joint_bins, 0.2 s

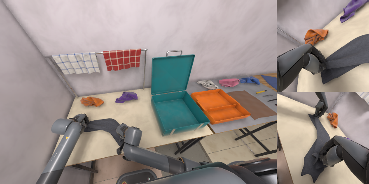R joints 2 21 -62 116 -9 -67 36, 374 51 35, 0 0 -100, 84 54 0, 0, tips 17 44 120, 24 57 123, 6 56 123, -13 54 121. L joints -9 28 -11 111 13 -60 20, 505 310 36, 0 0 -100, -100 -2 0, 0, tips 17 -43 122, 24 -57 124, 6 -56 123, -13 -52 121. Torso joints 725. Base. Head -10 45. Camera 131 -14 683, 70 -12 -71, -17 -98 0

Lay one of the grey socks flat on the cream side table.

126 126 126 124 124 132 130 1 128 128 128 128 128 128 128 128 128 128 128 128 124 129 129 127 129 133 126 2 128 128 128 128 128 128 128 128 128 128 128 128 128 128 128 128 128 128
